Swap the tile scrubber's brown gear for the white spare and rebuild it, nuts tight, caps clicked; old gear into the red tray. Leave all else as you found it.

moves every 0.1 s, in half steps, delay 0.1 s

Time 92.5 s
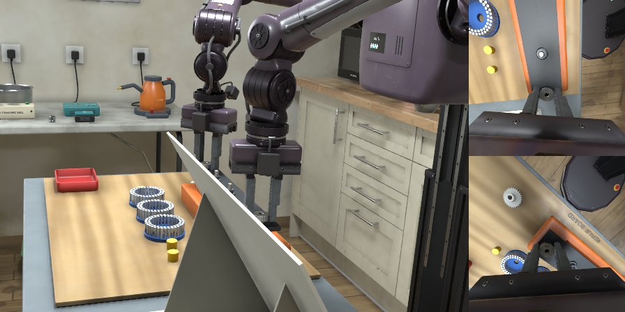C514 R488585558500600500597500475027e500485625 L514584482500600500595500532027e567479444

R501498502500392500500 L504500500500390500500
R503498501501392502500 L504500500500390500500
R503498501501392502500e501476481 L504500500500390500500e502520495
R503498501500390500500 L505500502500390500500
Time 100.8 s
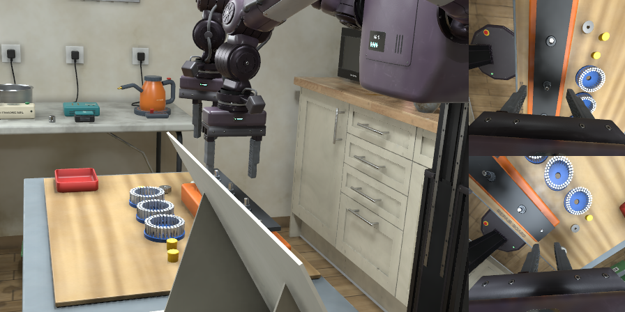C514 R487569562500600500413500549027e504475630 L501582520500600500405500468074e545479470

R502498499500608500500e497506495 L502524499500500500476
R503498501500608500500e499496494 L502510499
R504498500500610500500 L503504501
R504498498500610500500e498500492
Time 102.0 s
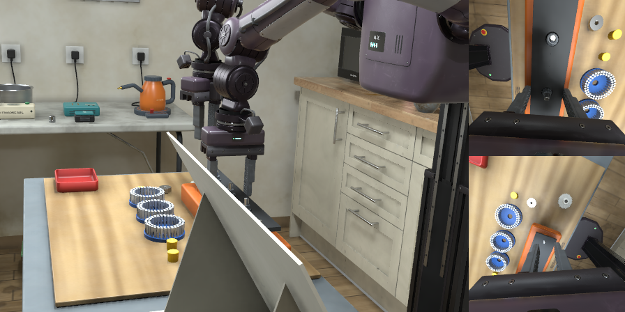C514 R487569562500600500571500571027e504475630 L501587520500600500405500468060e544481471

L502460499
L504448500
L504448500500492500500
L503466501500454500500
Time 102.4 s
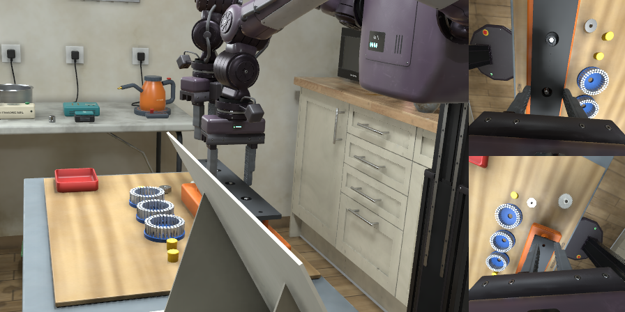C514 R487569562500600500571500571027e504475630 L501579520500600500405500468060e546476469

L502488499500414500500e499516494
L502500499500396500500e498524492
R503500496 L499496494500398500500
R510498476 L484486466500432500500
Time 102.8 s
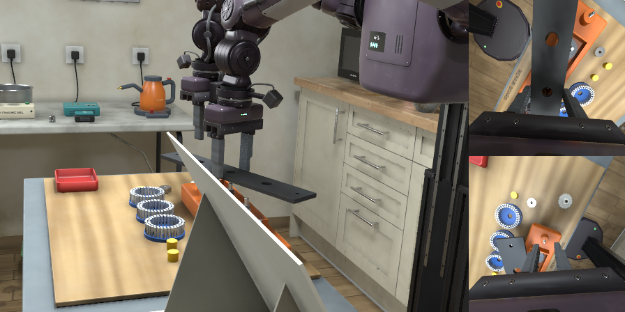C514 R487569562500600500571500571027e504475630 L501576520500600500444500417060e546480467

R518498454500502500500 L467478434500468500500
R525500437500514500500 L457482416501480502500
R528504426500524500500 L453494409501482502500e509498486
R527506424501528502500e490500423 L453498409500484500500e503500494
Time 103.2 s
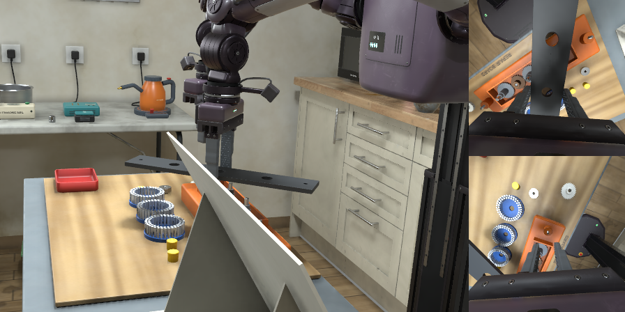C514 R490569551500600500576500565027e501476618 L493573505500600500470500405060e549480462

R526512427500530500500e496492418 L452496412500484500500e499502503
R526520431500530500500e499504423 L453498414498482501500
R524530439500530500500e498522433 L453498417499482503500
R517540456498530501500 L462504430498484501500
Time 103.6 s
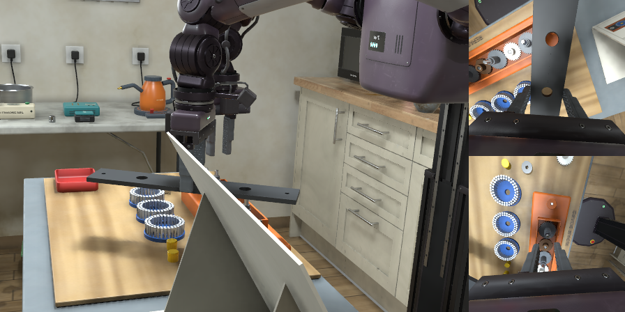C514 R496574535500600501588500547027e501477602 L482573485500600500483500401060e549481462

R510542476498526501500 L471508447498486501500
R505526493500516500500 L486504474498490501500
L497498495
hold
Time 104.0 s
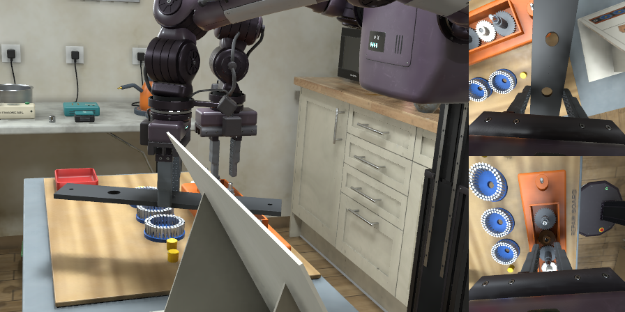C514 R497581530500600501595499532027e500482598 L476575475500600500492500400060e547483464

hold
hold
hold
R499500503 L504500503
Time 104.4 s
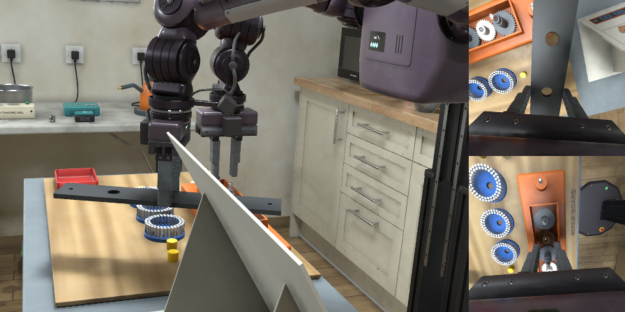C514 R498580530500600500595500532027e500482598 L476575475500600500492500400060e547483464

R500500504 L505500504
hold
R502498504
hold
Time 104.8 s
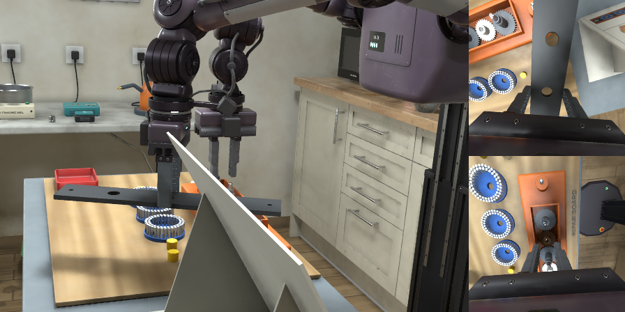C514 R497581530500600500595500532027e500482598 L476575475500600500492500400060e547483464

hold
R503528501
R503556501
R504548503
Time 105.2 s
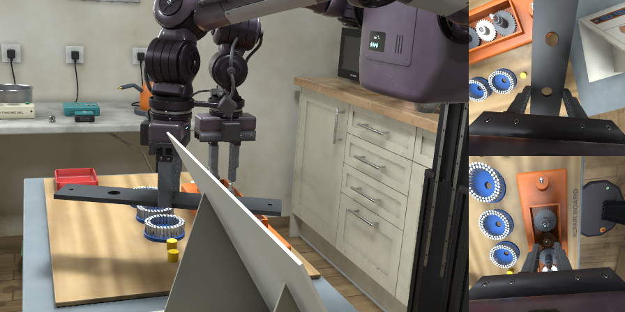C514 R497587530500600501595499532027e500486597 L476575475500600500492500400060e547483464

R501524502498500501473
R501510502 L504496503
hold
hold
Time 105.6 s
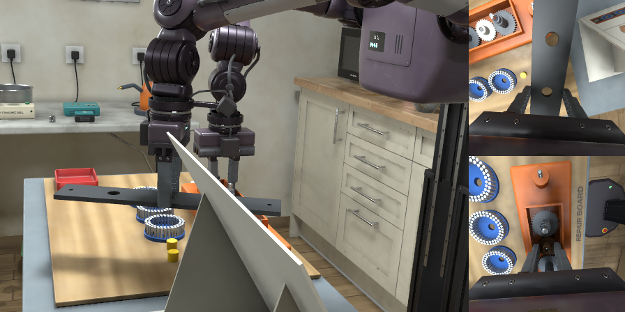C514 R497591530500600500595500532027e500488597 L476575475500600500492500400060e547483464

hold
hold
hold
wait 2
R501486502
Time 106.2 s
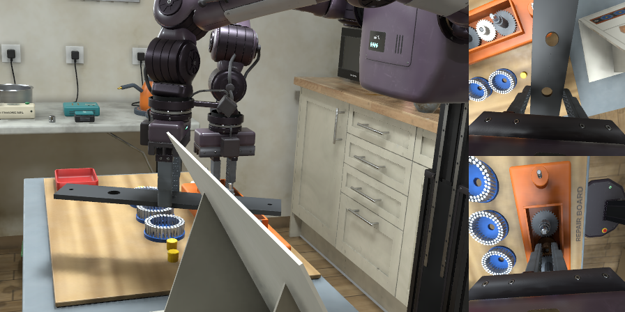C514 R497591530500600500595500532017e500488597 L476575475500600500492500400060e547483464

R501470502
R501460502
R496460505
R468464520500500504500e501476515
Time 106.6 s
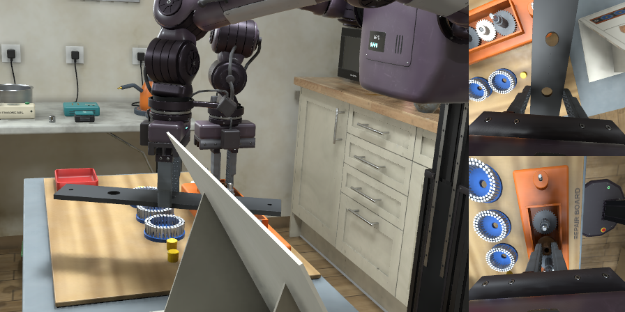C514 R497584530500600500595500532017e500484599 L476575475500600500492500400060e547483464

R440470537499500507500e501474531
R423482546498500508500e499484537
R417494552498500508500e498496535
R415498553498502508500e499500528
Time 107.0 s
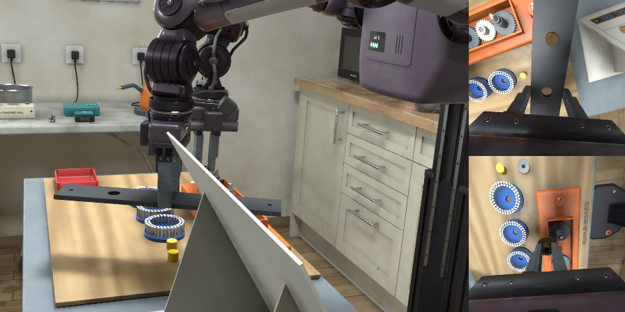C514 R483579538495600499595505532017e500480607 L476575475500600500492500400060e547483464

R416498550498500508500
R416498550499500510500
R416498550499500510500
R416498550498500508500
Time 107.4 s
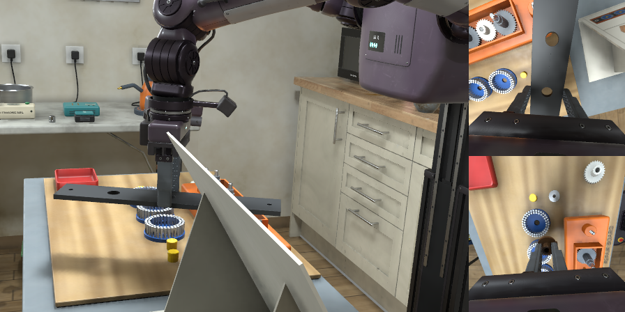C514 R463579549489599497594511532017e500480614 L476575475500600500492500400060e547483464

R416498550498500508500
R416498550499500510500
R416496550500500509500
R417496547498500508500
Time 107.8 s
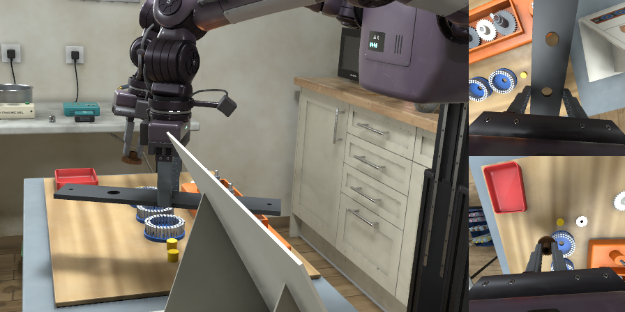C514 R443580560483598496593517532017e500482616 L476575476500600499492499400060e547483464

R418498547498500508500
R417506549499500510500
R422512545499500510500e493546474
R444524535499502510500e494552481
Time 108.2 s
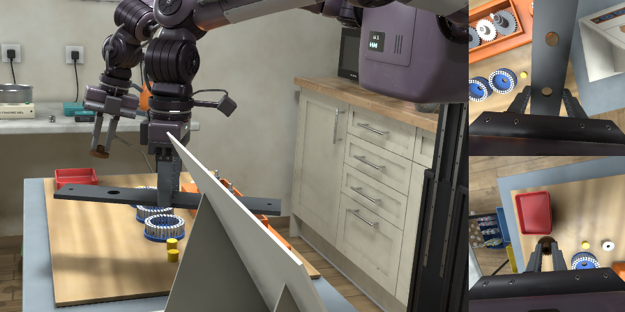C514 R424580570477597495592523532017e499488614 L476575476500600499492499400060e547483464

R468532522499502510500
R489520508
R501504502
hold
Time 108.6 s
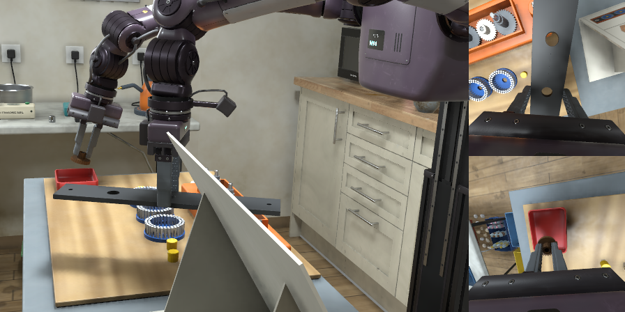C514 R417586574473596494591528531017e498492614 L476575476500600499492499400060e547483464

hold
hold
hold
R507498501
R509498500
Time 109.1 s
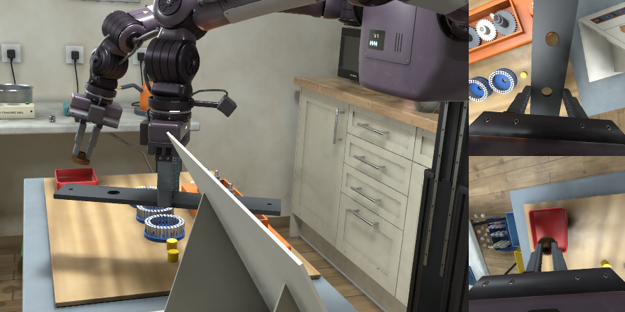C514 R417586574473596494591528531017e498492614 L476575476500600499492499400060e547483464

hold
hold
hold
R504512507
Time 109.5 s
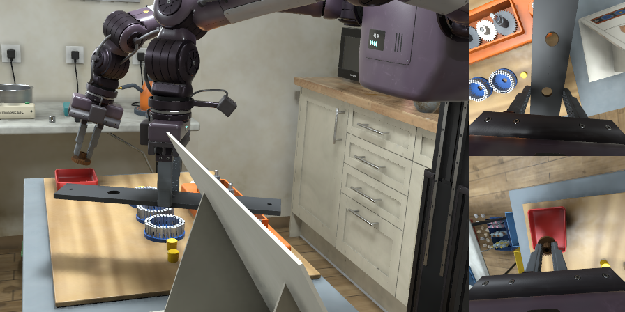C514 R417586574473596494591528531017e498492614 L476575476500600499492499400060e547483464

R507528512
R507544512
R505550509
R504540503
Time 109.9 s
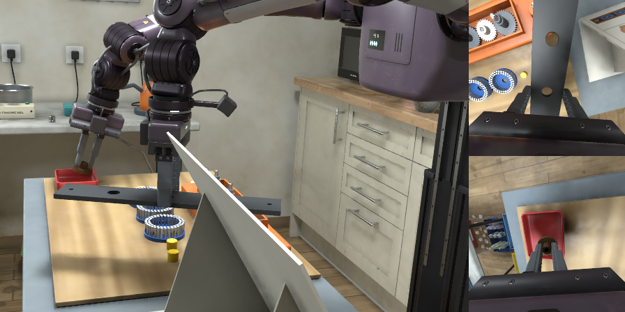C514 R418595576473596494591528530017e498498614 L476575476500600499492499400060e547483464

R504520500500498500515
R506506499
R507502501
hold
